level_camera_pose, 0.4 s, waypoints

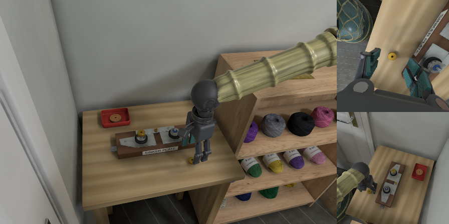R 134 623 525, 0 100 0, -41 0 91, 70. Base. Camera 1512, 5 66 75, 100 -7 0
R533656381500600500459500591070 B500500500

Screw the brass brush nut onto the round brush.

R534657381500600501444499583070
